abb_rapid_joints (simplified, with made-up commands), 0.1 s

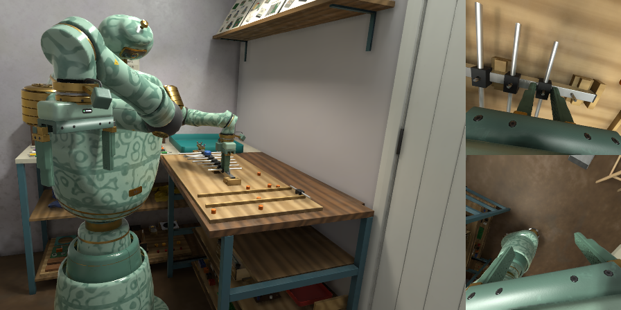R joints 97 -24 60 114 9 162 17, 412 -390 271, 0 0 -100, 0 -100 0, 110. L joints 130 125 -125 137 110 -115 104, 244 458 62, 0 0 -100, 76 -65 0, 28. Torso joints 252. Base. Camera 892 -747 440, -44 87 -23, 88 46 6
T_ROB_R: MoveAbsJ [97.2,-24.3,59.6,114.2,9.1,161.9,16.7], v10, fine, tool0;
T_ROB_R: g_MoveTo 110.0;
T_ROB_L: MoveAbsJ [129.6,124.8,-124.8,136.7,109.7,-115.1,103.9], v10, fine, tool0;
T_ROB_L: g_MoveTo 27.9;
Set_torso [251.5];
Set_base [0.0,0.0,0.0];

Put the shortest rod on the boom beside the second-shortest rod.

T_ROB_L: MoveAbsJ [127.2,123.2,-119.9,137.4,114.0,-116.5,104.8], v200, fine, tool0;
T_ROB_L: g_MoveTo 35.9;
